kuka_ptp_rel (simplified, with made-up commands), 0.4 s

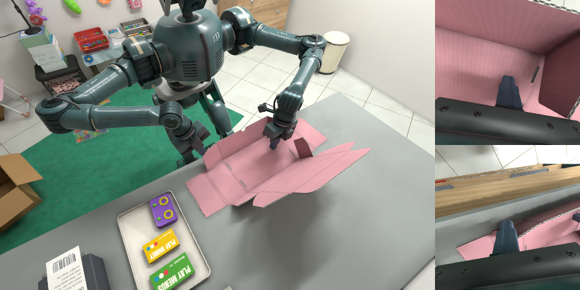R joints 101 64 -101 127 -88 64 -120, 400 -173 44, 21 33 -92, -8 95 32, 0. L joints 92 25 -94 88 -86 84 -116, 491 70 15, 0 -7 -100, -1 100 -7, 0. Torso joints 249. Base. Camera 793 -362 661, -52 32 -79, 54 84 -2

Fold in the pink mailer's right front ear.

R: PTP_REL {A1 -0.76, A2 -11.25, A3 2.64, A4 -15.39, A5 9.02, A6 4.15, A7 -4.52}
L: PTP_REL {A1 0.03, A2 0.05, A3 0.01, A4 0.06, A5 0.01, A6 0.00, A7 0.01}
